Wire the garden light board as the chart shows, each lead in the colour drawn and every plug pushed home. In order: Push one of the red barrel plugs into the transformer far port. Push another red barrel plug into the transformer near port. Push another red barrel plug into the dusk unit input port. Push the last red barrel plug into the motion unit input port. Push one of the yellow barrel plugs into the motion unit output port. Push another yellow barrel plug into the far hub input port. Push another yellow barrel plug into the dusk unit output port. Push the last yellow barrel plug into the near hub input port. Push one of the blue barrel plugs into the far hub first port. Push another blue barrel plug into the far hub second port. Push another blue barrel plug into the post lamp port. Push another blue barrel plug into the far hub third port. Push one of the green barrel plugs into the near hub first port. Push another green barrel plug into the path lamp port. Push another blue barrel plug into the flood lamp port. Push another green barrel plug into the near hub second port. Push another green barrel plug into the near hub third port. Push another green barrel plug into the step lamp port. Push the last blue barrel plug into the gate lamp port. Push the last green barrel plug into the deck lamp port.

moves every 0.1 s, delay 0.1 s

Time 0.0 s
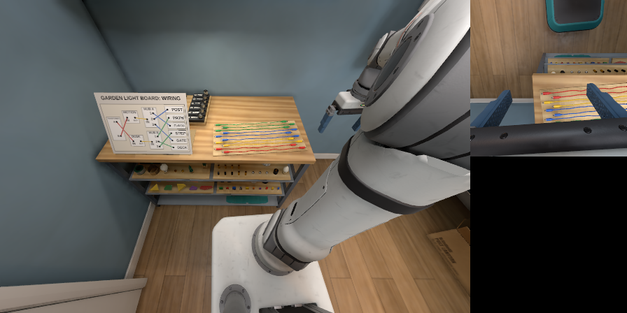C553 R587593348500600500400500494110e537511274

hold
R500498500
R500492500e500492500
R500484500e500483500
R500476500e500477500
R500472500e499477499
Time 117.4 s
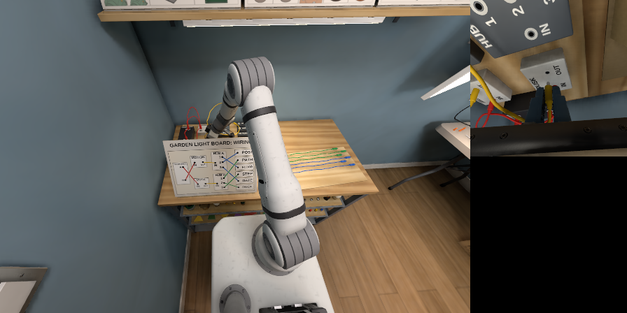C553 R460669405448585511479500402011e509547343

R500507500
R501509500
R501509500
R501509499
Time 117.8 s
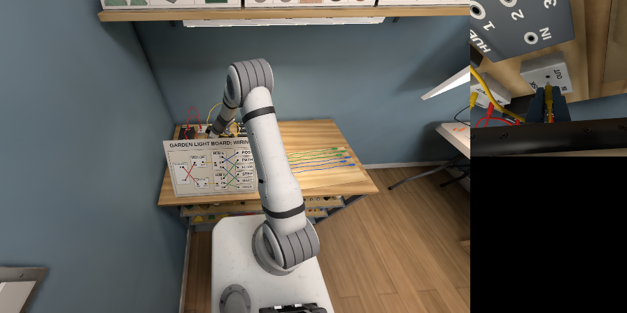C553 R460671405448585511479500402011e508549344

R500509500
R500509500
R500510499
R500513500
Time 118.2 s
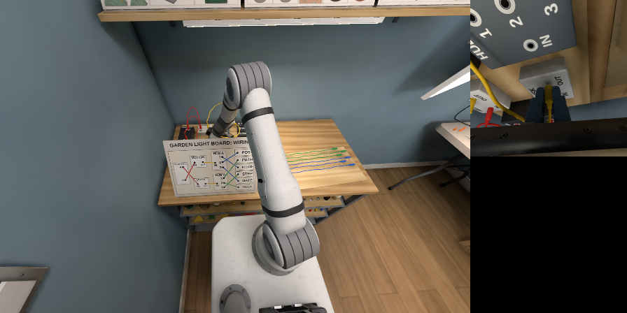C553 R460674406447584511479500402011e508551346

R501515500
R500514500
R499509500
R499506500
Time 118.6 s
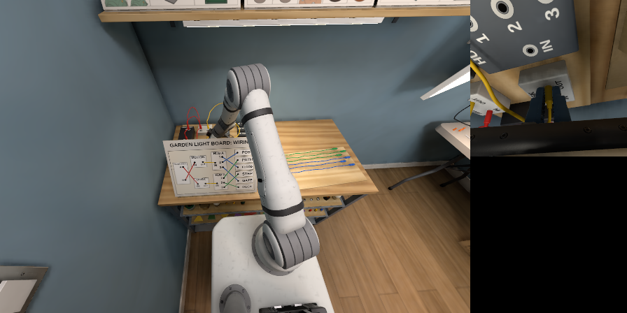C553 R460676406446584511480500402011e508553348

R500502500
hold
hold
hold
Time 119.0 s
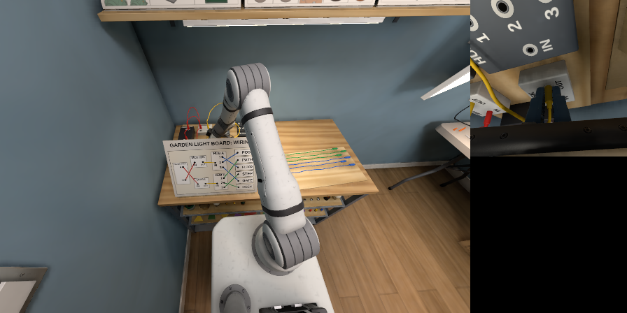C553 R460676405447584511479500402011e508552347

hold
hold
hold
R500500500500500499510
R501497500500500499508
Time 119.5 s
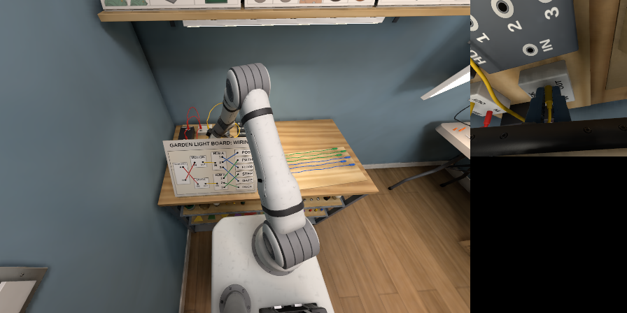C553 R460676405447584511479500402011e508552347

R507485499
R515471499501498499500
R525461505504490495500
R532461514507481490500
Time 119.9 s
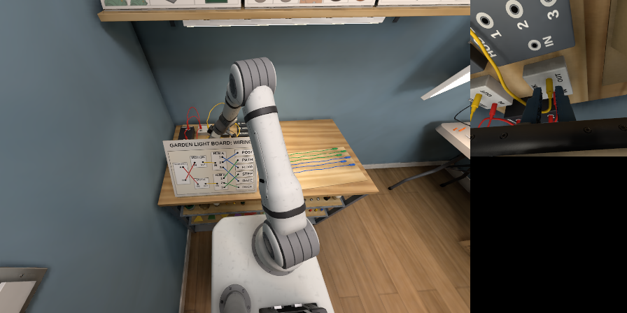C553 R464669405448585511481501402019e510548344

R533468522509475487500
R531478526510471485507
R529487528510470484500
R529493529510470484500
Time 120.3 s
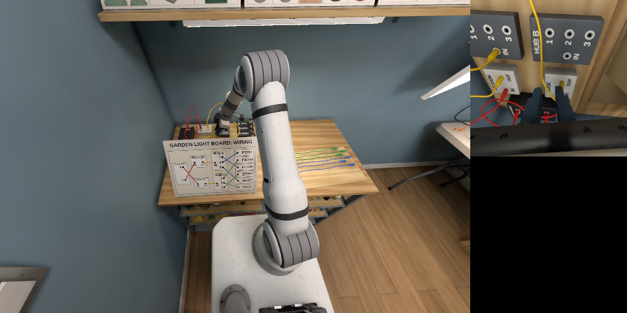C553 R476657414462592506519514403019e515543341

R529499529510470484500
R529502530511470484500
R529507531511470484500
R529509531511470484500
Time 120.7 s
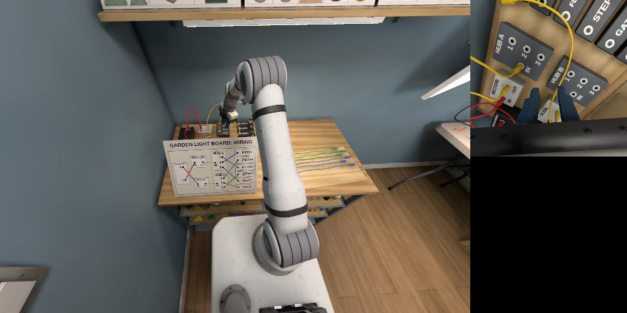C553 R488657425480598507560517422026e516548345

R528513531511470484500
R527514531511470485500
R526515529511472486500
R523514527510475487500
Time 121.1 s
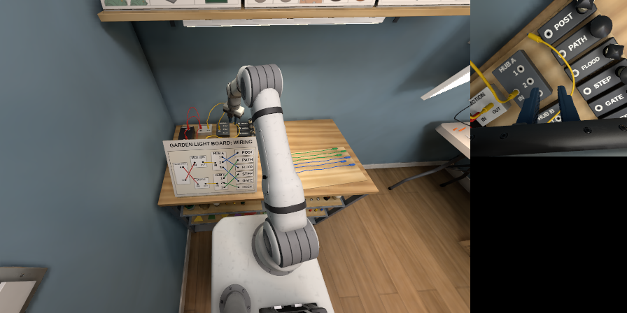C553 R500662438497599516589510456026e517554351

R518511521508481490500
R512508514505487493500
R506504507503493496500
hold
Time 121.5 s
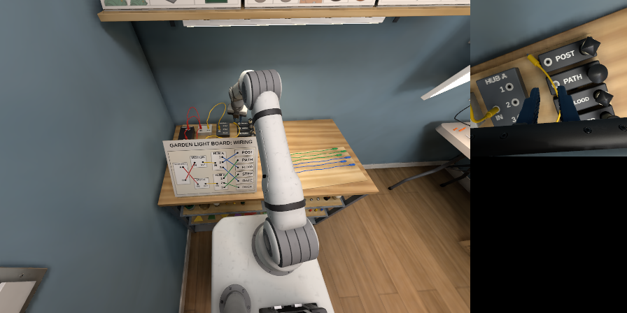C553 R507666446504597525598501480026e518559354

R500500500
hold
hold
R500507501
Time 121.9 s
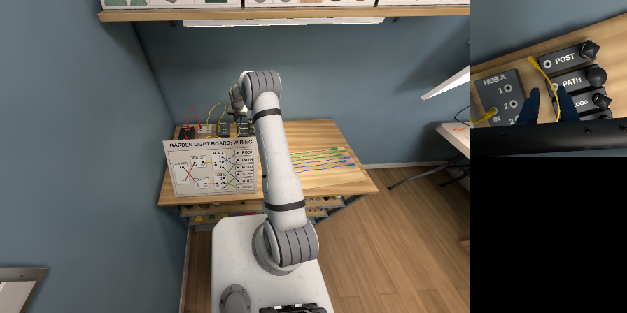C553 R507666446505597526598500481026e518559354

R500514503
R501519504
R501518504500500500493
R502518503
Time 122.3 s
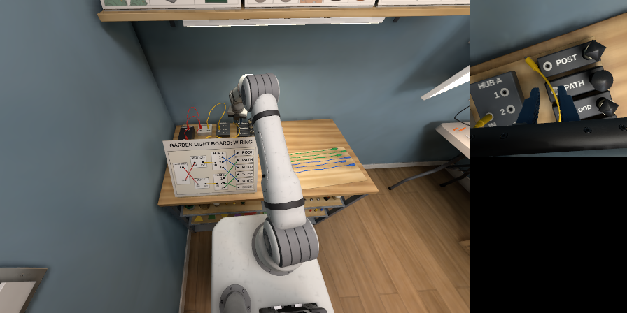C553 R507671447505597525598500481026e518562356

R501518503
R501517503
R501515503
R501509502
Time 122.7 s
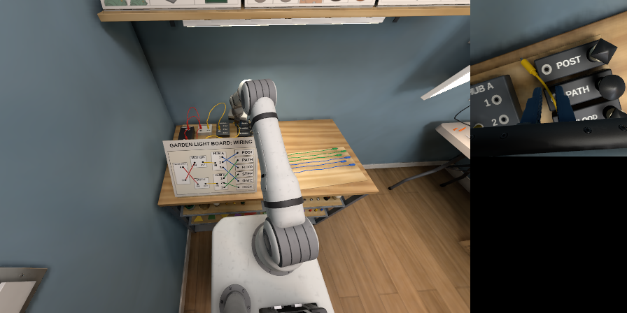C553 R508678448505597525598500481019e517568359

hold
R500500500
R500500499500500500481
hold
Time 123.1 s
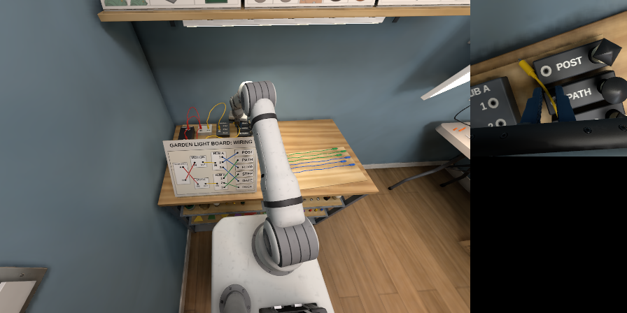C553 R508680449505597525598500481019e517569360

hold
hold
hold
hold
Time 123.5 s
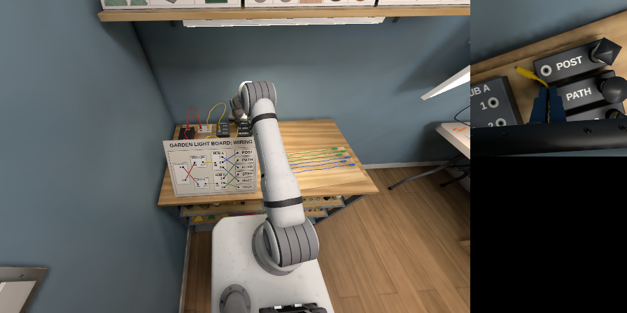C553 R508680449505597525598500481003e517569359

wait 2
R501486500
R501473500500501500500
R501462500500502501500
R501463499500505500500
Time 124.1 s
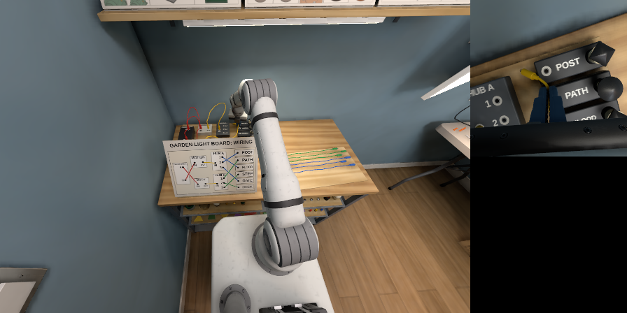C553 R508675449505597526598500481003e518566358

R504470499500513500500
R506479498500520500500
R508488497500523500500
R507491497500522500500
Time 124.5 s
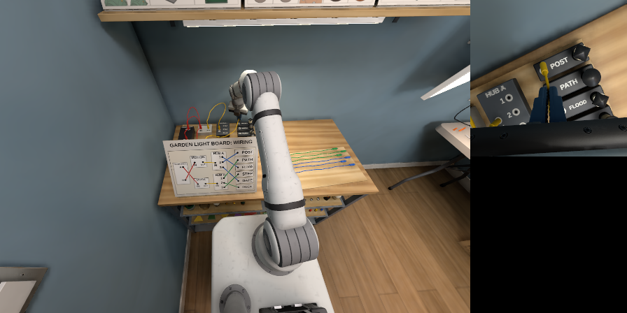C553 R509663448508597525594501465003e518560355

R506495497500518500500
R504497498500513500500
R502499499
hold
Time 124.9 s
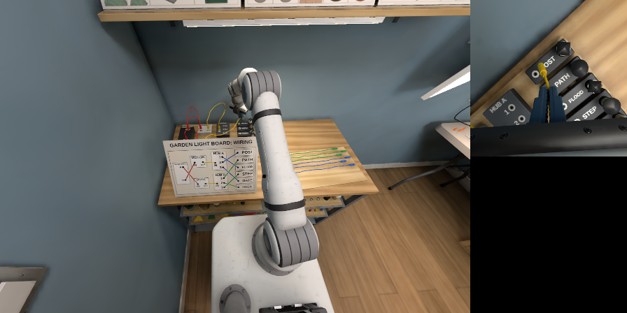C553 R512661447515597522581501441003e518560354

hold
R500500500500500500500
hold
hold
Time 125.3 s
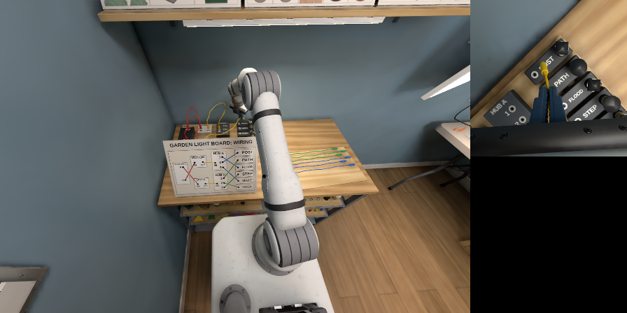C553 R512661447515597521581501441003e518560354

hold
R499511498500502500500
R498523497500503500500
R496530495499504499500
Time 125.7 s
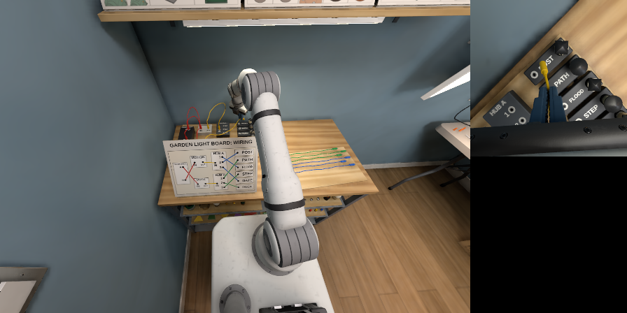C553 R511665447515597521579501439003e517562356

R496527494
R495523493500502500500
R494521492
R493519492
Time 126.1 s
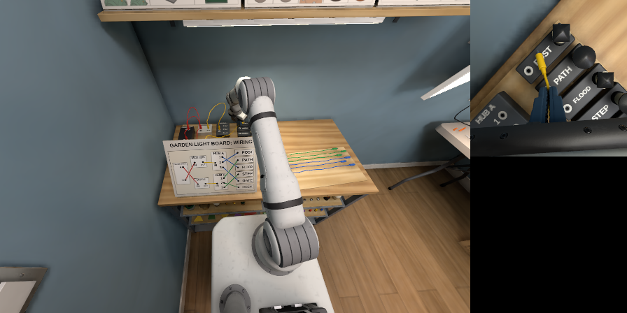C553 R510674445516597520578500437003e515565357

R494516492500500500516
R496510495
hold
R500500500
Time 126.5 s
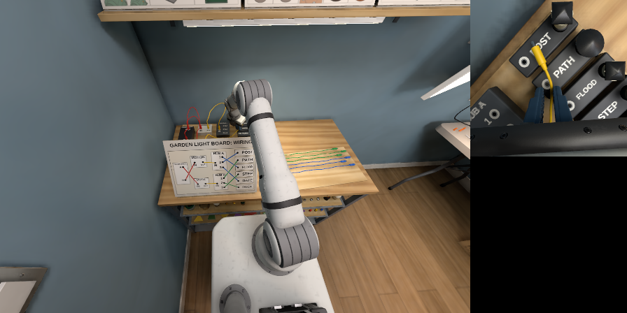C553 R508679442516597520577500437018e514567358

hold
hold
R500498500
R500489500503499498500
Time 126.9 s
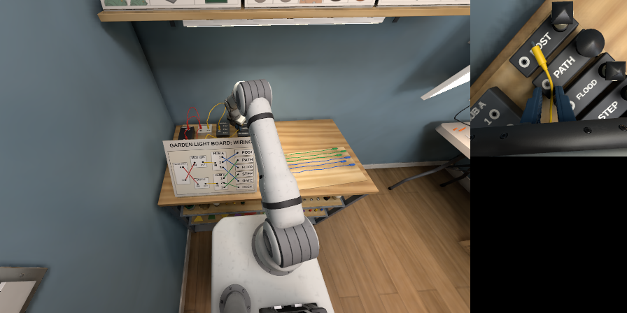C553 R508679442516597520577500437019e514567358

R501481501507498495500
R503479501513497491500
R504484502519496487500
R503490502521496486500
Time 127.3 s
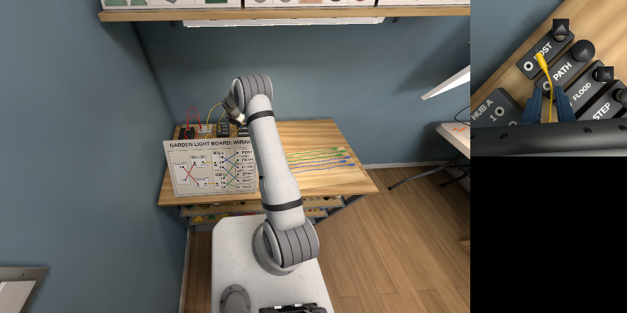C553 R509673443524592532579501439019e512562355

R501493501521495486500
R501494502520495486500
R501494502520496486500
R500494502519496488500
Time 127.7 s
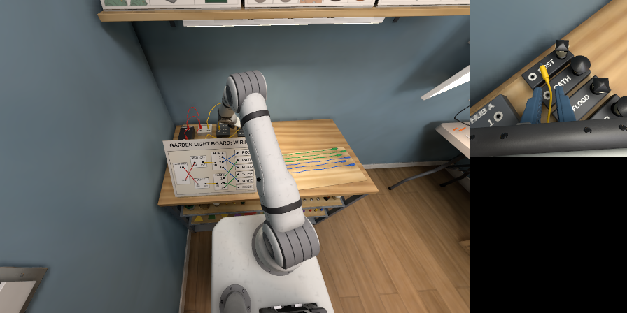C553 R510670443537573557583500445019e507558351

R500496502515496491500
R500497501510497494500
R500498501505499497500
hold
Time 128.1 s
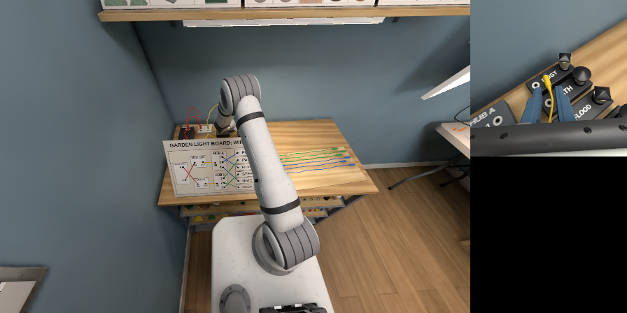C553 R510669444542557571586500449019e503560351

hold
hold
R506507509500494500500
R510513517500488500500
R513516521500485500500
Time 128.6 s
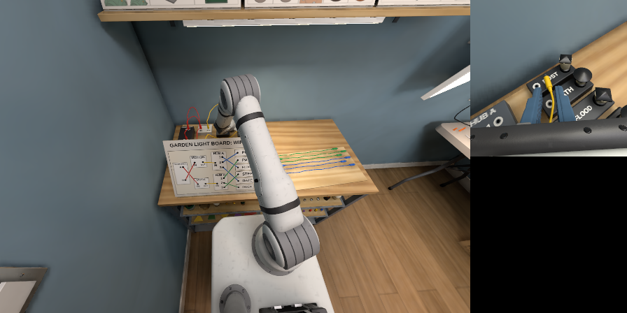C553 R511670446539556573588500453019e506562353

R510513518500487500500
R507511512500491500500
R504511508500495500500
R502510506
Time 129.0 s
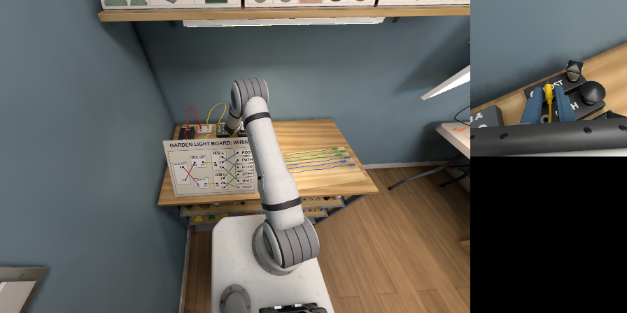C553 R514675452528556578594500467019e510565356

R501509505
R501506503
hold
hold
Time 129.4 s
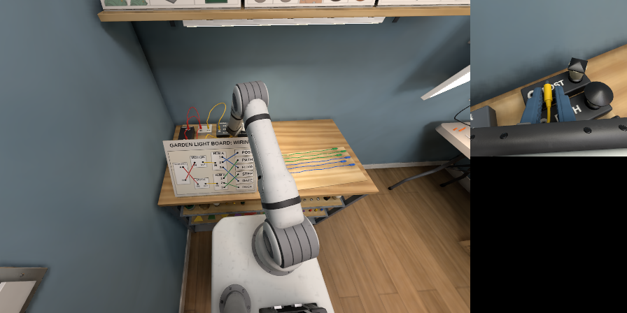C553 R515679454526556579595500468019e511569358

R500501500500500500481
hold
R500501499
hold
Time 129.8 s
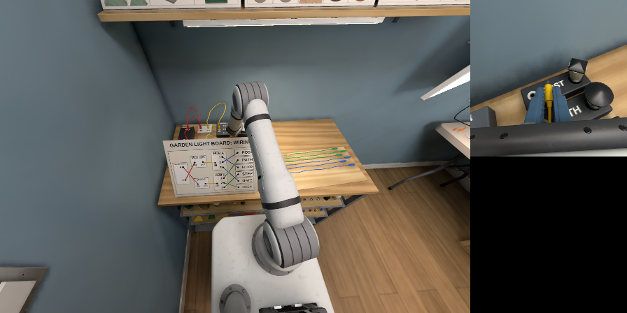C553 R515679454526556579595500468011e511569358

hold
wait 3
R500488497493502503500
R499477494487505505500
R497472493485506507500
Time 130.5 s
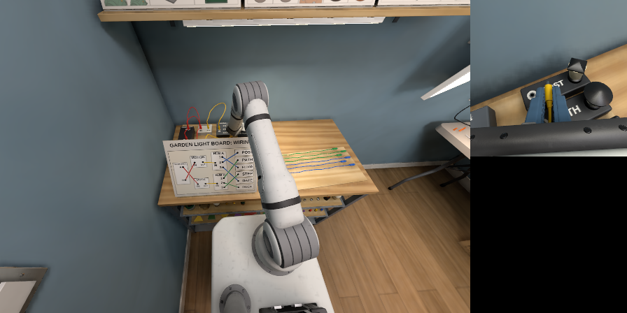C553 R515678453527558577595500467011e512567357

R495479492485506508500
R495483494486506509500
R496484493487507509500
R496487491486508510500
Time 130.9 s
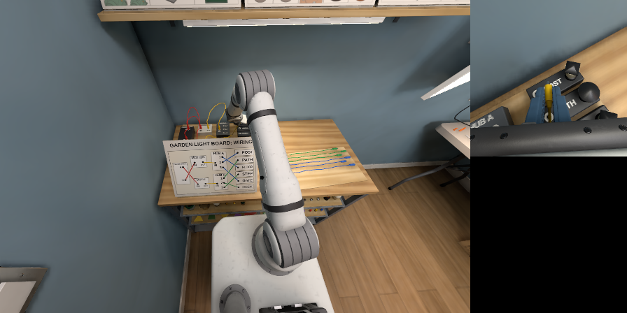C553 R514669451525575561591503459011e513558352

R495490490485509511500
R494491489485510512500
R493492486483513514500
R491493484480516517500
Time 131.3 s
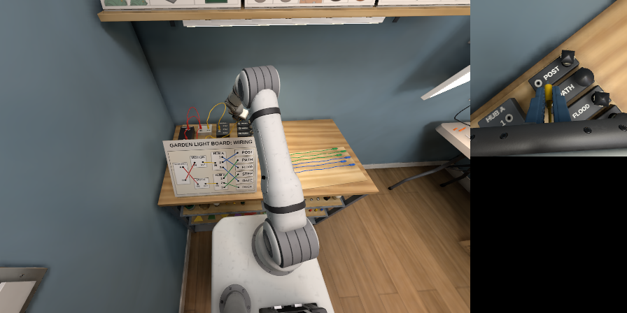C553 R512664447519588543585507447011e515555351

R489496483479518520500
R488498483479519521500
R487499481480520521500
R486499480481521521500
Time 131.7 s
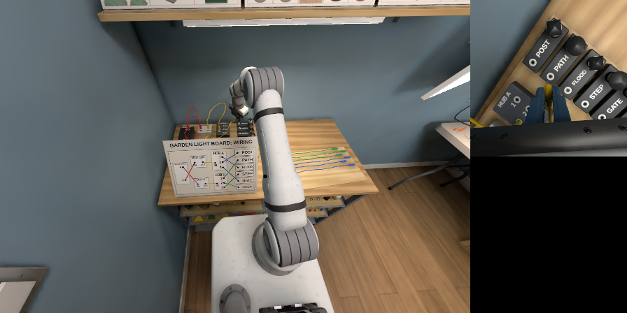C553 R507662440499599512564510424010e520558354

R485500477482522520500
R483501475484523520500
R480504471487525519500
R477505468490527518500
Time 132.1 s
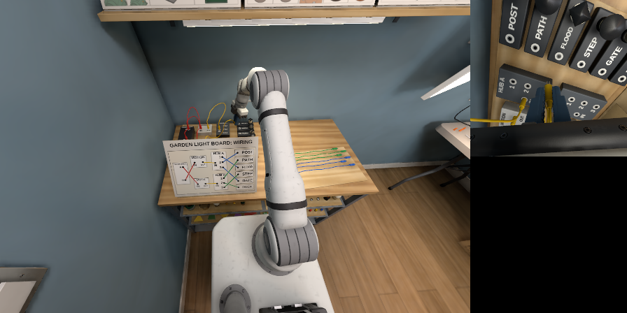C553 R500662432472596495536505407010e525558354

R474509463493529517500
R471510460496530515500
R469512459497525511500
R469512460498517507500
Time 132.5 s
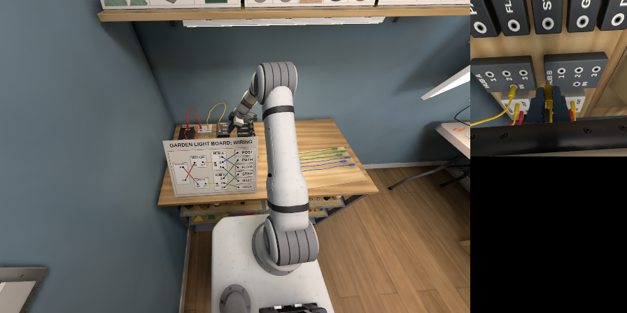C553 R490665419452588501500502400011e525551350

R473511468499508504500
R480508477
R488504488
R495502495500500500500
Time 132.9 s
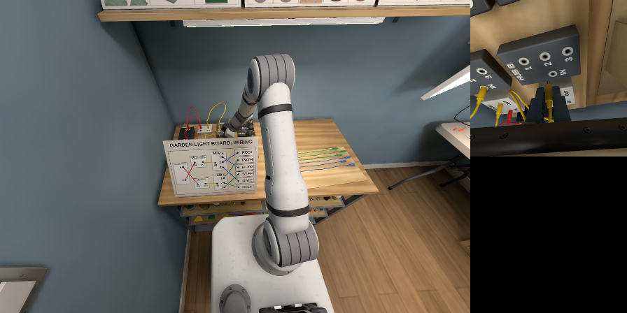C553 R480669406447584508485500401011e520546345

hold
hold
R499503500
R498507501
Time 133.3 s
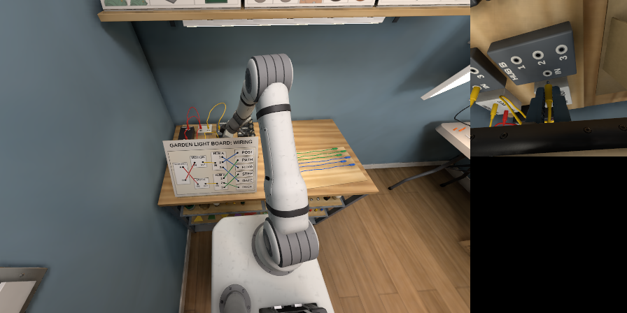C553 R478670405447584508484500401011e519546345

R498509501
R499508500
R500508500
R500509500
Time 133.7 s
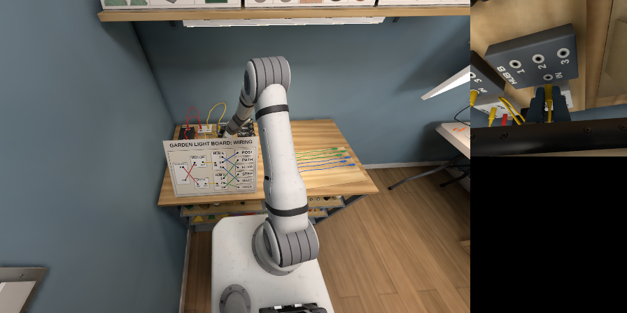C553 R478673405447584508485500401011e519548346

R500510500
R500510500
R501513500
R501515500
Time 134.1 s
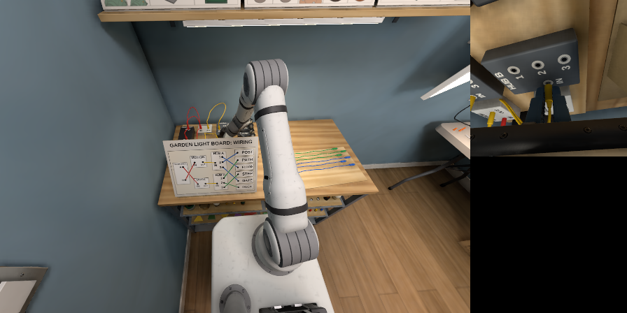C553 R477676406446584508485500401011e518551349

R500514500
R499509500
R500506500
R500502500
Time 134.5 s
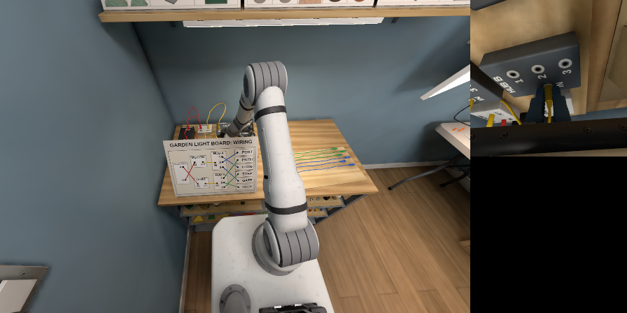C553 R477677406446583508485500401011e518552350

hold
hold
R500500500500500500510
R501497500500500500508
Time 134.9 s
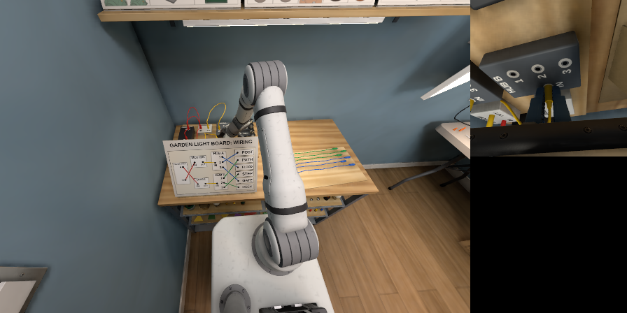C553 R477677405447584508485500401011e518551349

R507485499
R516471497499501500500
R530459496493507500500
R542456495486513500500
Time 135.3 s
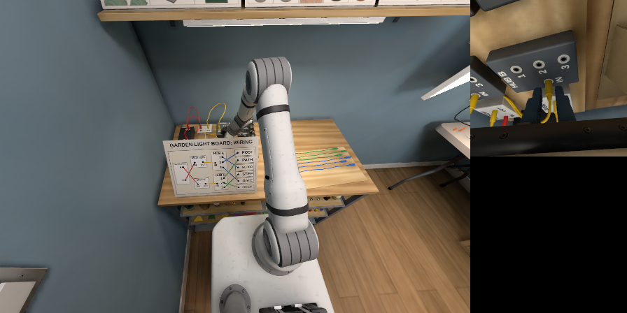C553 R480671405446584508484500401019e521547346

R549461495480519500500
R550470494476523500500
R547480492474524499500
R545487489473525499500
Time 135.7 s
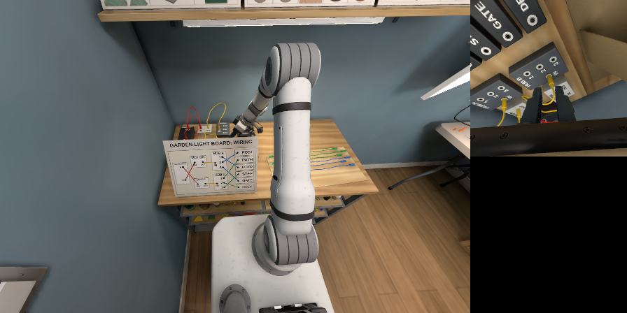C553 R498656403447585501461476411019e531539339

R542491488474525500500
R540495486474525500500
R539498486474525500500
R538500485474525500500
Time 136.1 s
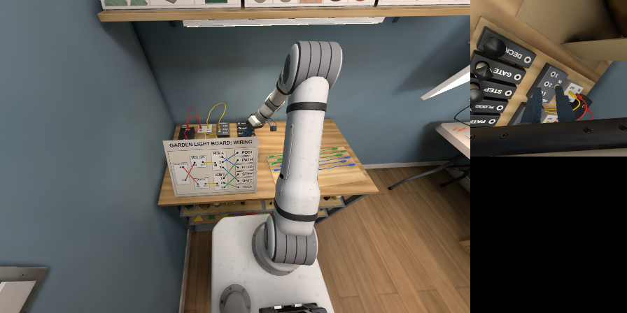C553 R515652397445583489436449443019e540538338

R537501485474524500500
R535502484474524500500
R535503484474525500500
R535503484474525499500
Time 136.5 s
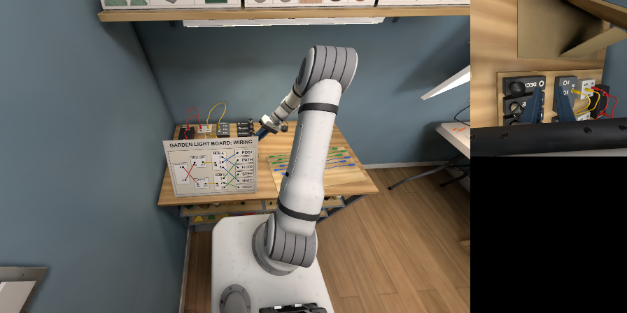C553 R530652391439577480424436489019e550541340

R536503485474525500500
R535503486475524500500
R536506486475524500500
R536509486474524499500
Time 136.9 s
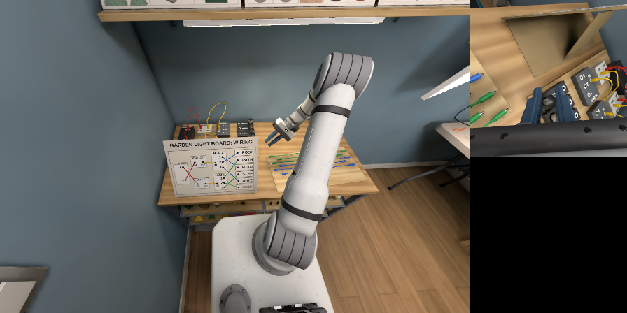C553 R544653385431568477429441538019e561545340

R537513487474525500500
R538517489474525500500
R540524491475525500500
R540530492475524499500
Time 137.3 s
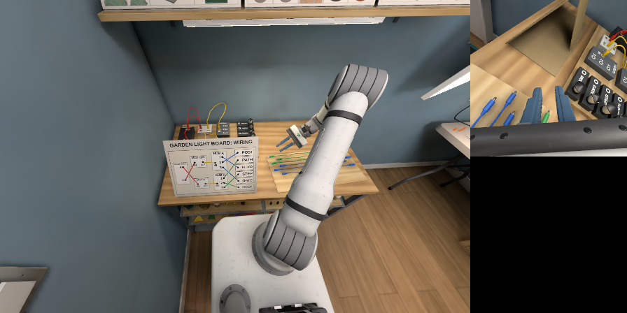C553 R559658380423560479450462578019e574552340

R538536495477522500500
R535539497480520500500
R527534499485515500500
R518524499490510499500
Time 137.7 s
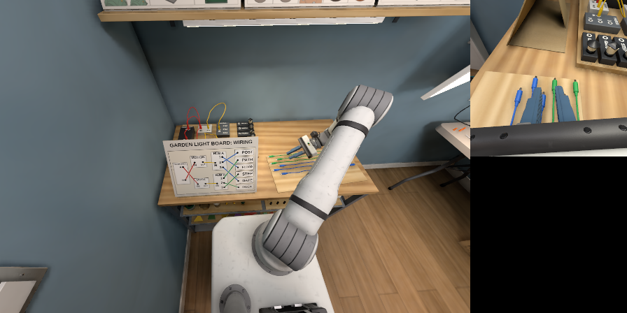C553 R574671377417554486478491597019e588566341

R508512500
R503505500
R501501500500500500500
hold
